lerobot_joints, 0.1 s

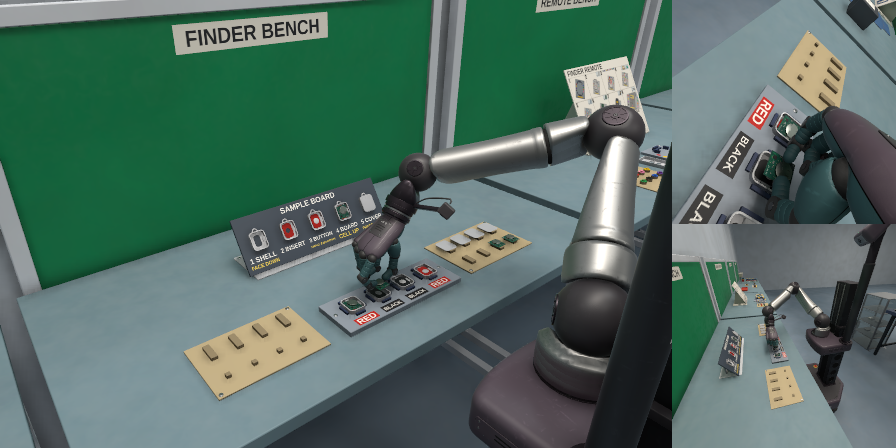R joints 59 55 83 108 -24 54 -65, 439 93 36, 0 0 -100, -4 100 0, 7, tips 18 31 106, 18 62 108, 7 44 66, -10 41 59, -22 40 54. Torso joints 524. Base. Camera -222 682 625, 72 -53 -46, -60 -80 -1
{"j1.pos": 59.1, "j2.pos": 55.5, "j3.pos": 83.3, "j4.pos": 108.1, "j5.pos": -23.7, "j6.pos": 53.8, "j7.pos": -65.5, "grip.pos": 7, "thumb_x.pos": 17.8, "thumb_y.pos": 31.4, "thumb_z.pos": 106.2, "index_x.pos": 17.8, "index_y.pos": 62.2, "index_z.pos": 107.8, "middle_x.pos": 6.6, "middle_y.pos": 44.5, "middle_z.pos": 66.2, "ring_x.pos": -9.7, "ring_y.pos": 41.2, "ring_z.pos": 59.3, "little_x.pos": -21.6, "little_y.pos": 40.4, "little_z.pos": 53.8, "t1.pos": 524.0, "forward.pos": 0.0, "left.pos": 0.0, "turn_left.pos": 0.0}

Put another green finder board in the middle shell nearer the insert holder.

{"j1.pos": 58.6, "j2.pos": 55.6, "j3.pos": 83.0, "j4.pos": 108.4, "j5.pos": -23.8, "j6.pos": 53.1, "j7.pos": -65.3, "grip.pos": 0, "thumb_x.pos": 17.8, "thumb_y.pos": 34.0, "thumb_z.pos": 104.5, "index_x.pos": 18.9, "index_y.pos": 59.2, "index_z.pos": 106.2, "middle_x.pos": 6.6, "middle_y.pos": 44.6, "middle_z.pos": 66.2, "ring_x.pos": -9.7, "ring_y.pos": 41.3, "ring_z.pos": 59.1, "little_x.pos": -21.3, "little_y.pos": 40.1, "little_z.pos": 54.2, "t1.pos": 524.1, "forward.pos": 0.0, "left.pos": 0.2, "turn_left.pos": 0.0}
